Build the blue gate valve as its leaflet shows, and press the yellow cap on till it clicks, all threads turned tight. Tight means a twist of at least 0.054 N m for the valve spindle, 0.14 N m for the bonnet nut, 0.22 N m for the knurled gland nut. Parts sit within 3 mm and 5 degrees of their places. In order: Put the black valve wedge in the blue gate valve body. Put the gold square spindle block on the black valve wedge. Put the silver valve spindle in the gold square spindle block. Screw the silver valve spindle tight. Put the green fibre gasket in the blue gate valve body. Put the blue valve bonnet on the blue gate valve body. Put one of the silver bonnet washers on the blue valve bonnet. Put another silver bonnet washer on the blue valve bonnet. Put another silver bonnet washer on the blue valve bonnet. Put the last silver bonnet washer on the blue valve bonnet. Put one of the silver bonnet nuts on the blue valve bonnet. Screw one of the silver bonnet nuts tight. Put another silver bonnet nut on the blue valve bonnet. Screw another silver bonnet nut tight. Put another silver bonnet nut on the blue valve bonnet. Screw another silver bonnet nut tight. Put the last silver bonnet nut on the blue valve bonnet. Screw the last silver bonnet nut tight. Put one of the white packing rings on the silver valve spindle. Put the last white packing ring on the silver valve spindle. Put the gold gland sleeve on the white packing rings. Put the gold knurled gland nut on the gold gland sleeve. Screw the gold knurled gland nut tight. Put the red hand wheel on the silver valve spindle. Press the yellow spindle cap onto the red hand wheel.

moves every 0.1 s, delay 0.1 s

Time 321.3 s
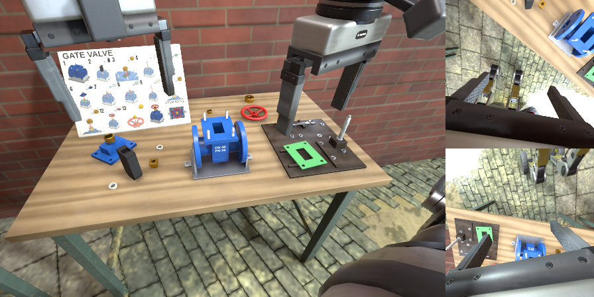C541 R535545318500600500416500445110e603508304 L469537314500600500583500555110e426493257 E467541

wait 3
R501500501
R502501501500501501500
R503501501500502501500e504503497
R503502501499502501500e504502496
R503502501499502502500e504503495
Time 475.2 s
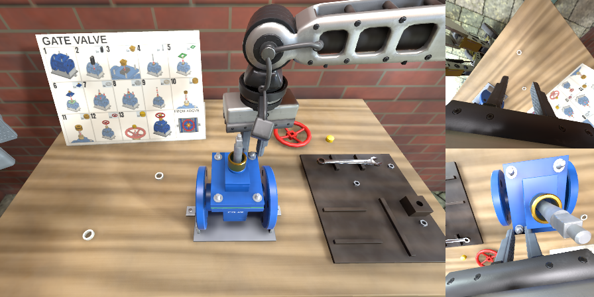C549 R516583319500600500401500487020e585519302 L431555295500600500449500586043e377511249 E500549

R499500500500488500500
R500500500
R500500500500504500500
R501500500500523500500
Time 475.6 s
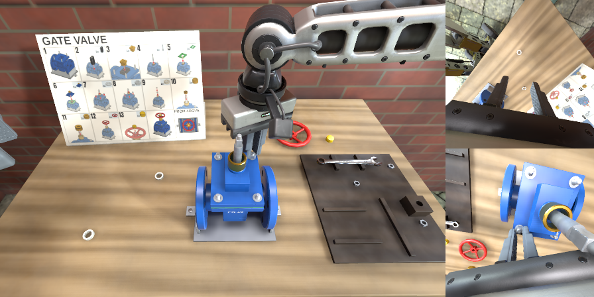C549 R516583319500600500409500459012e585519302 L431555295500600500449500586043e377511249 E500549

R502500500500544500500
R503500500500555500500
R503500499500556500500
R503500499500556500500e501493498
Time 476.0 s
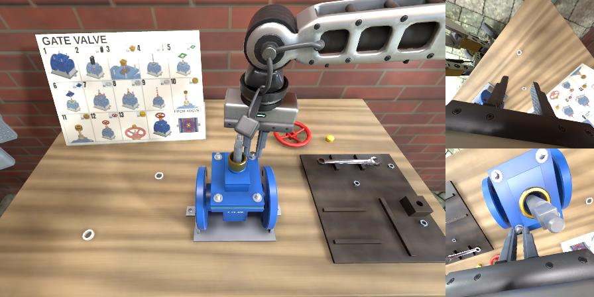C549 R516583319500600500402500522012e585518302 L431555295500600500449500586043e377511249 E500549

R502500498500556500500
R502500498500557500500
R502500498500557500500
R501500497500556500500
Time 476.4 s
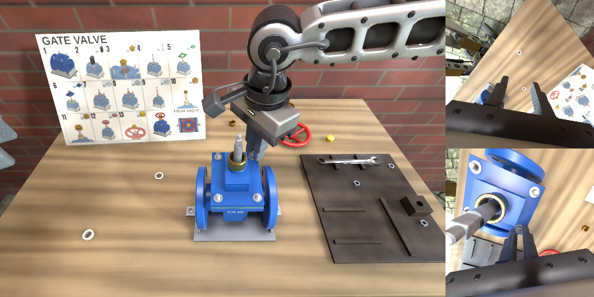C549 R517583319500600500442500581012e586516301 L431555295500600500449500586043e377511249 E500549

R501500497500552500500e498493499
R500500498500533500500
R500500499500509500510
R500500501500479500508
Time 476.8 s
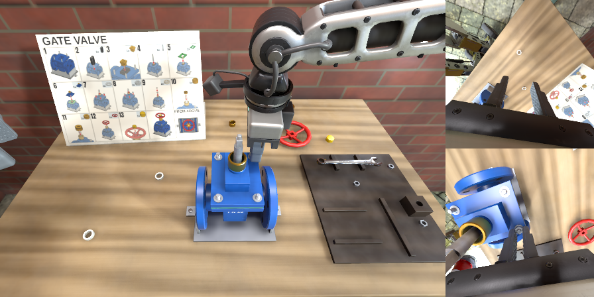C549 R518584318500600500508500600012e586514300 L431555295500600500449500586043e377511249 E500549

R500500502500456499500
R499500503500445500500
R499500502500443500500e499504501
R499500502500444500500
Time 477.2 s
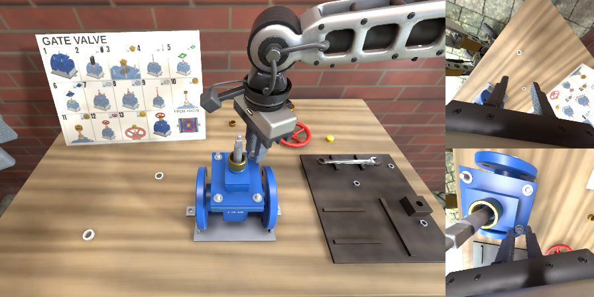C549 R517584319500600500448500585020e586516301 L431555295500600500449500586043e377511249 E500549

R498500502500444500500
R497500502500444500500
R497500501500443500500e497503502
R497500500500443500500
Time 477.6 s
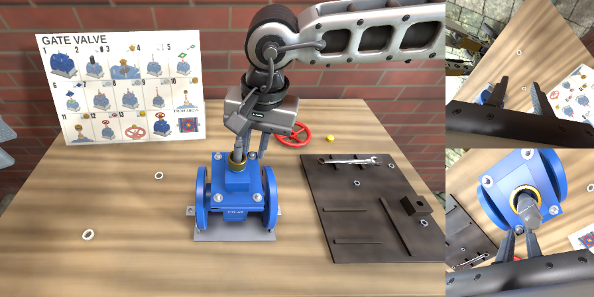C549 R516583319500600500402500518020e586518302 L431555295500600500449500586043e377511249 E500549

R498500499500447500487
R499501500500467500500
R499500500500488500500
hold
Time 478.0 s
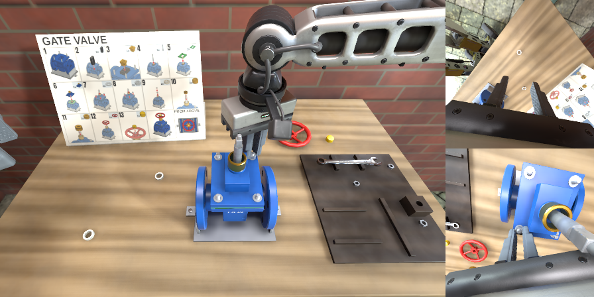C549 R516584319500600500409500459012e585519302 L431555295500600500449500586043e377511249 E500549

hold
hold
R501500500500524500500
R502500501500547500500e502493498
R503500500500555500500
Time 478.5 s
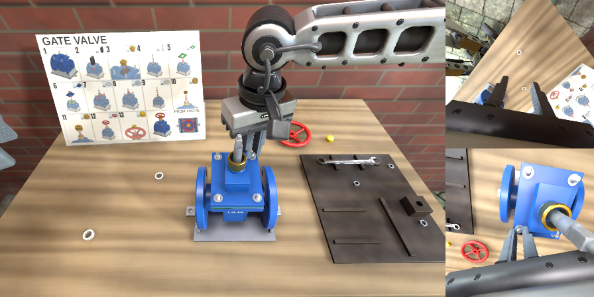C549 R516584319500600500404500471012e585519302 L431555295500600500449500586043e376511249 E500549

R503500500500556500500
R503500499500557500500
R502500499500557500500
R502500498500556500500e501492498
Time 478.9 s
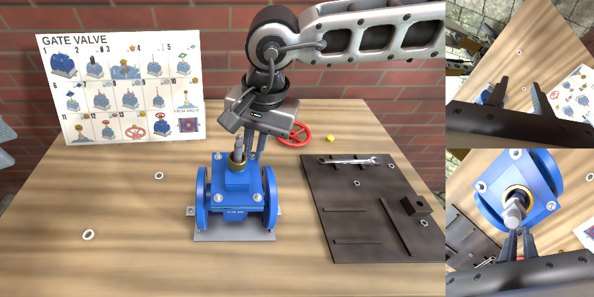C549 R517584319500600500414500551012e586517301 L431555295500600500449500586043e377511249 E500549

R502500498500556500500
R501500497500556500500
R501500497500553500500
R501500498500533500500
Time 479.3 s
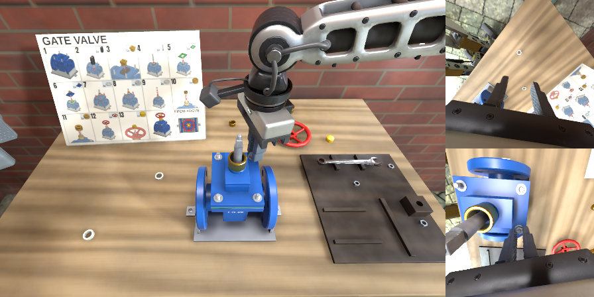C549 R517584319500600500470500595012e586514301 L431555295500600500449500586043e377511249 E500549

R501500499500508499510
R501500501500479499508
R500500502500456500500
R499500503500445500500e500504501
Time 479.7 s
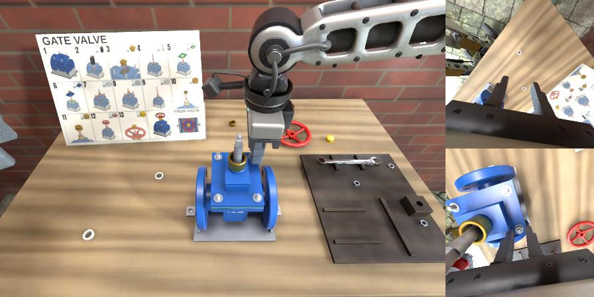C549 R518584318500600500504500600022e586514301 L431555295500600500449500586043e377511249 E500549

R499500502500443500500
R498500502500443500500
R498500502500444500500
R497500501500444500500e496503502
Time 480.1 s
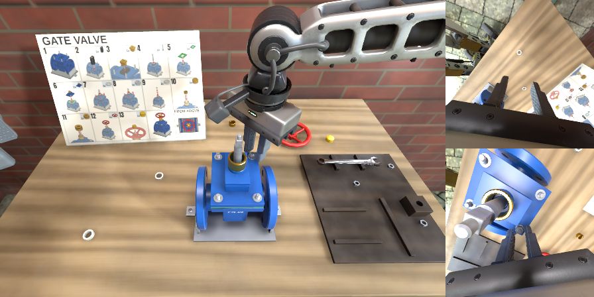C549 R517584319500600500431500572020e586517301 L431555295500600500449500586043e377511249 E500549

R497500501500444500500
R498500500500443500500
R498500500500447500487
R499500499500467500500
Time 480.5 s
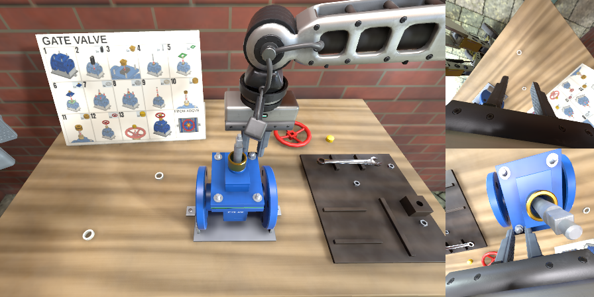C549 R516584319500600500401500487020e585519302 L431555295500600500449500586043e377511249 E500549

R500500500500488500500
R500500500
R500500500500504500500
R501500500500524500500e500494499
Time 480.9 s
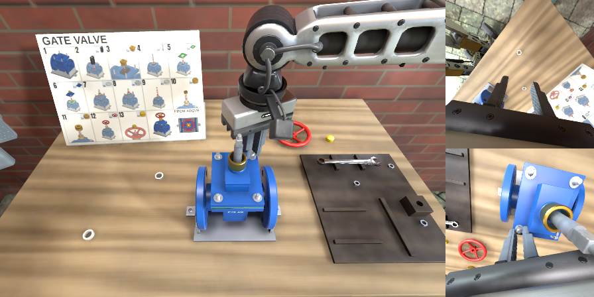C549 R516584319500600500409500458012e585520302 L431555295500600500449500586043e377511249 E500549

R502500500500544500500
R503500500500554500500
R503500500500556500500
R503500499500557500500
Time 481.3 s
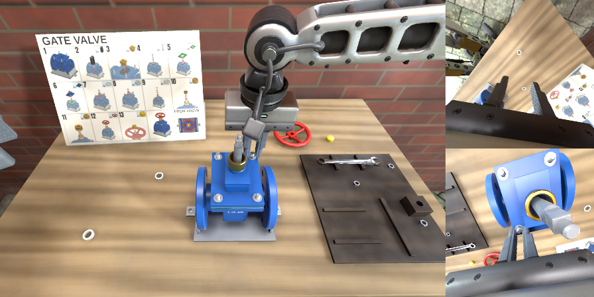C549 R516584319500600500401500511012e586518302 L431555295500600500449500586043e377511249 E500549

R502500498500557500500e501492498
R502500498500556500500
R502500498500556500500
R501500497500556500500
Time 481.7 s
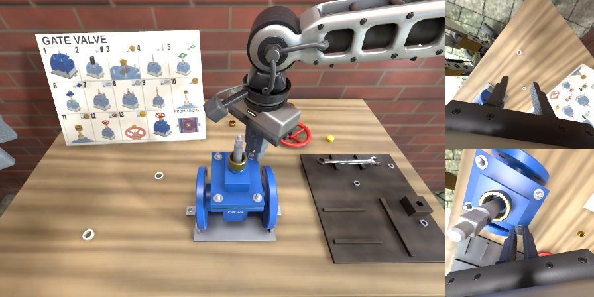C549 R517584319500600500442500581012e586515301 L431555295500600500449500586043e377511249 E500549

R501500497500553500500
R500500498500534500500
R500500499500514500500
hold
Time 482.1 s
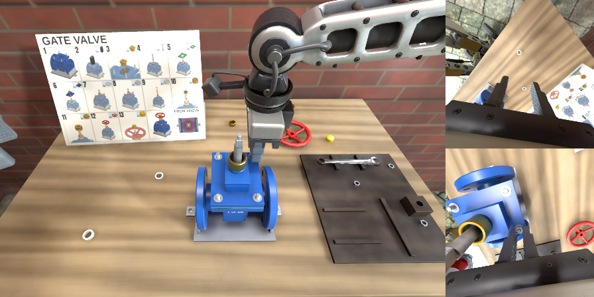C549 R518584318500600500507500600013e586514301 L431555295500600500449500586043e377511249 E500549

hold
R500500500500501500510
R500500500500501500507
hold
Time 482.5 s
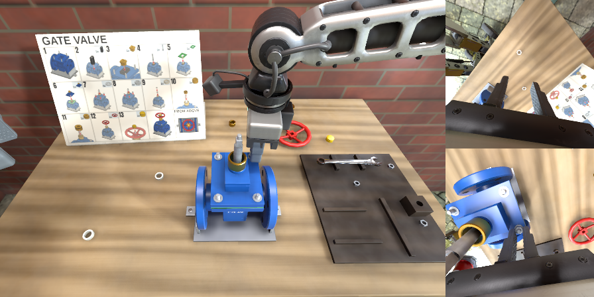C549 R518584318500600500509500600013e586514301 L431555295500600500449500586043e377511249 E500549

R500500500
hold
hold
R504491500500499500500
R511485501500495500500
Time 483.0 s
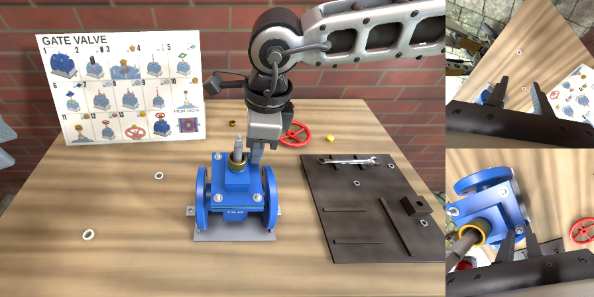C549 R518584318500600500510500600020e586514301 L431555295500600500449500586043e377511249 E500549

R528493502500485500500e524497487
R545507503499475500504e536505481
R553516504499465500500
R554520504500459500500
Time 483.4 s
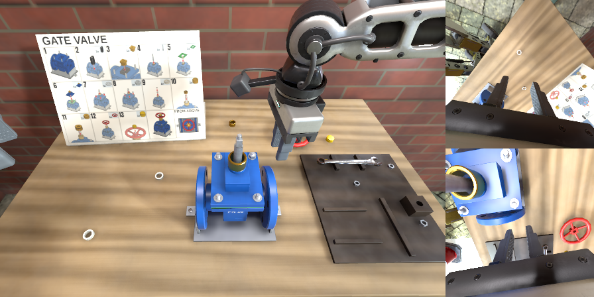C549 R532582319500600500483500598024e596514295 L431555295500600500449500586043e377511249 E500549

R553522504500454500500
R553522503500452500500
R553521504500451499500e528512471
R552521504500451499500e524508471
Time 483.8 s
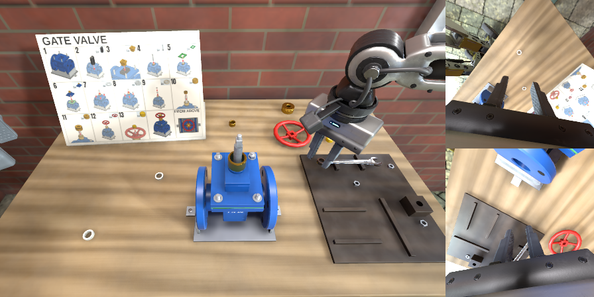C549 R552591321499600500431500572024e613522283 L431555295500600500449500586043e377511249 E500549

R552521504500453500500
R552522504500456500500
R548525504501463499500
R541527503500471499500
